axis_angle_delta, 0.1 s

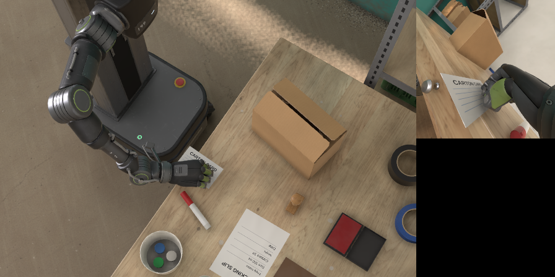R 507 -263 8, 45 31 -84, 69 48 55, 0, tips 23 46 76, 20 55 110, 6 50 70, -12 46 64, -27 44 58. Camera 901 -708 2008, -21 25 -94, 83 56 -4

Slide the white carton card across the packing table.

position: -1.2 -0.6 -0.2; rotation: -0.36 0.93 0.05 0.3; thumb: 0.0 0.0 0.0; index: 0.0 -0.1 0.0; middle: 0.0 0.0 0.0; ring: 0.0 0.0 0.0; little: 0.0 0.0 0.0
